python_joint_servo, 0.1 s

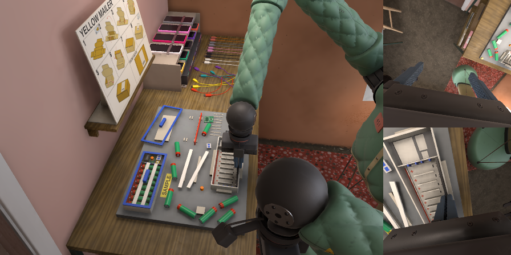R joints 133 10 -132 113 -51 51 169, 625 66 56, -4 0 -100, -99 13 4, 3. L joints 146 72 -121 104 111 -108 31, 631 536 325, 0 0 -100, 0 -100 0, 110. Torso joints 490. Camera 741 786 865, 4 -74 -67, -100 -4 -2
right.servo_j([2.326, 0.179, -2.310, 1.979, -0.890, 0.887, 2.950])
right.gripper.move(0.003)
left.servo_j([2.542, 1.250, -2.111, 1.817, 1.936, -1.878, 0.544])
left.gripper.move(0.110)
torso.move(0.490)

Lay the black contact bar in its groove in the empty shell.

right.servo_j([2.325, 0.179, -2.310, 1.978, -0.889, 0.888, 2.949])
right.gripper.move(0.013)
